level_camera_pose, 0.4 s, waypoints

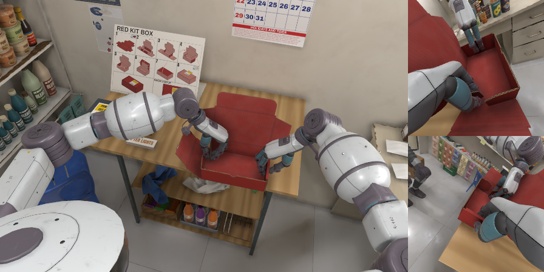R 269 855 652, 9 100 -2, -97 10 23, 5, tips 28 76 139, 30 101 156, 5 102 157. L 45 879 742, -9 99 -8, -99 -10 -7, 0, tips 21 -44 153, 30 -61 153, 6 -64 152. Base. Camera 1720, 1 72 69, 100 -2 0
R567714413509600498403510523005t500500500i500500500m500500500 L511720436491599492401490493000t500500500i500500500m500500500 B500500500

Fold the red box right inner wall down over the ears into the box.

R568715413522597494406523524000t503517487i500484498m501486499 L511725436491599490401490493000t502484495i499507497m500501500
